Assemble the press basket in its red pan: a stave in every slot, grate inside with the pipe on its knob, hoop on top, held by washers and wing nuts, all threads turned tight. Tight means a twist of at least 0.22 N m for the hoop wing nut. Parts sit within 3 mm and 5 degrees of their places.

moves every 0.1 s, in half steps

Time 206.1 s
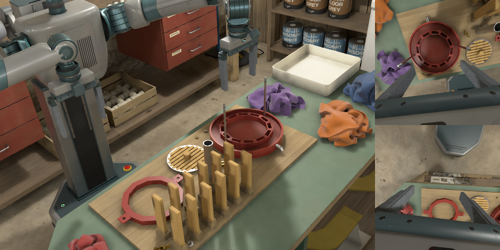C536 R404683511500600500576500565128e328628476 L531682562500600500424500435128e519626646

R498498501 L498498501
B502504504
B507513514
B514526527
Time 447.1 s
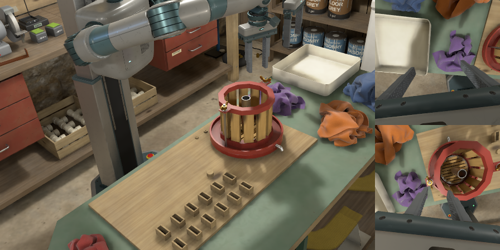C536 R547679581500600500409500459054e474608536 L593682641500600500450500413128e553626716

R389444505
R404462504
R431478504
R460490503
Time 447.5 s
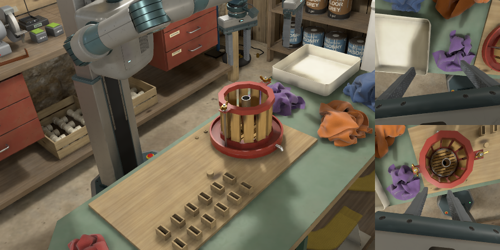C536 R532672582501600500409501459054e464601529 L593682641500600500450500413128e553626716

R481496501
hold
hold
hold
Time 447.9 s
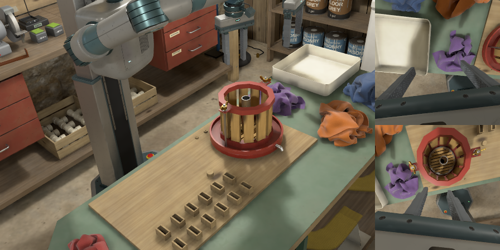C536 R530671582500600500409500459054e463601528 L593682641500600500450500413128e553626716

hold
hold
hold
hold
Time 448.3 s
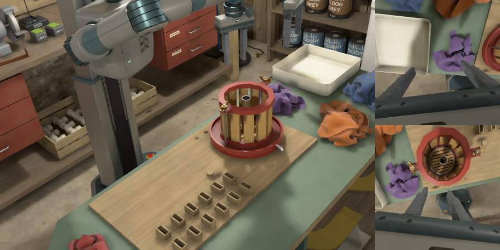C536 R530671582500600500409500459054e463601528 L593682641500600500450500413128e553626716

hold
hold
hold
hold
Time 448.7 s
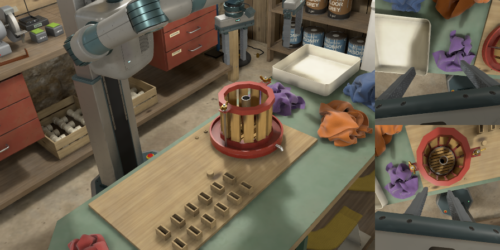C536 R530671582500600500409500459054e463601528 L593682641500600500450500413128e553626716

done
